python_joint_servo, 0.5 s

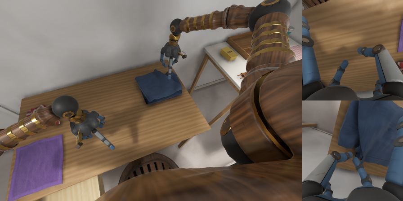R joints 51 95 -119 83 106 -61 -43, 733 -397 892, -3 10 -99, 37 93 9, 6, tips 0 -13 179, 146 0 157, 0 13 179, -144 0 159. L joints 63 66 -108 141 61 -97 20, 410 185 899, -1 0 -100, -50 86 0, 49, tips 0 34 179, 146 0 158, 0 -34 179, -146 0 158. Torso joints 363. Base. Head -21 59. Camera 100 -25 1591, 48 -18 -86, -35 -94 0
right.servo_j([0.886, 1.662, -2.072, 1.444, 1.859, -1.062, -0.758])
right.gripper.move(0.006)
right.move_thumb(0.000, -0.013, 0.179)
right.move_index(0.146, 0.000, 0.157)
right.move_middle(0.000, 0.013, 0.179)
right.move_ring(-0.144, 0.000, 0.159)
left.servo_j([1.107, 1.156, -1.890, 2.460, 1.071, -1.701, 0.345])
left.gripper.move(0.049)
left.move_thumb(0.000, 0.034, 0.179)
left.move_index(0.146, 0.000, 0.158)
left.move_middle(0.000, -0.034, 0.179)
left.move_ring(-0.146, 0.000, 0.158)
torso.move(0.363)
base.move(0.000, 0.000, 0.000)
head.move(-0.362, 1.033)

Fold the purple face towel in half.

right.servo_j([0.858, 1.658, -2.093, 1.437, 1.877, -1.039, -0.411])
right.gripper.move(0.005)
right.move_index(0.145, 0.000, 0.158)
right.move_ring(-0.147, 0.000, 0.157)
left.servo_j([1.110, 1.152, -1.903, 2.454, 1.059, -1.694, 0.340])
left.move_index(0.146, 0.000, 0.157)
left.move_middle(0.000, -0.035, 0.179)
left.move_ring(-0.145, 0.000, 0.157)
torso.move(0.368)
